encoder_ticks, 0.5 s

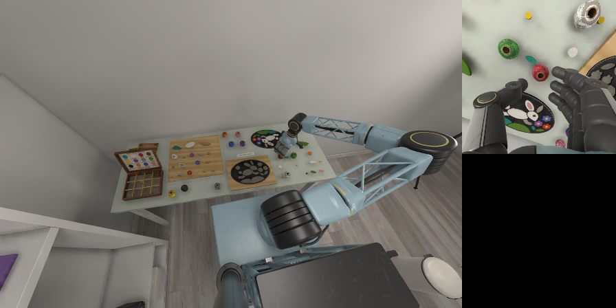R joints 83 80 67 117 -91 65 -85, 532 -299 86, 0 0 -100, -45 89 0, 44, tips 0 -34 176, 30 32 178, 0 33 178, -30 32 178. Torso joints 710. Base. Head -12 57. Camera 8 189 988, 53 -11 -84, -20 -98 0
2996,2959,2808,3383,1010,2785,1082,44,0,-34,176,30,32,178,0,33,178,-30,32,178,710,0,0,2048,1915,2699

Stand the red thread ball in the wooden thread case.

2990,2991,2777,3374,967,2771,1094,44,0,-35,176,30,32,178,0,32,178,-30,32,178,711,0,0,2048,1915,2699
